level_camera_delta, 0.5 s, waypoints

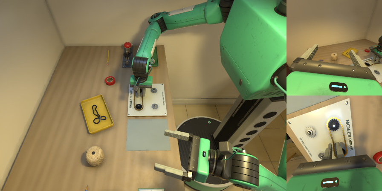R -14 750 618, 0 100 0, -100 0 8, 15. L 58 492 199, -95 7 30, 31 20 93, 110. Camera 803, 0 78 63, 100 1 0

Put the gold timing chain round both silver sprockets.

R504532501 L500500500500500500500
